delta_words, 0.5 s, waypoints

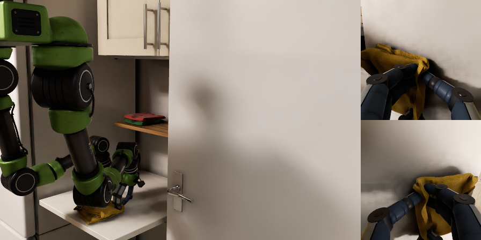R -236 603 1385, -29 92 -25, -49 -37 -79, 1, tips 0 -7 143, 12 12 147, -12 11 147. L -332 602 1447, -10 92 -37, 51 37 78, 1, tips 0 7 144, 12 -12 146, -12 -10 147. Camera 1492, 0 17 99, 100 -2 0

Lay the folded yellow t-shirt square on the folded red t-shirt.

R right 2 up 69 away 6 tipaway 11 cw 5 tipright 8 close 1t500508497i500491496m500489495 L right 7 up 68 away 11 tipaway 12 tipright 7 close 1t500490496i500508497m500511496
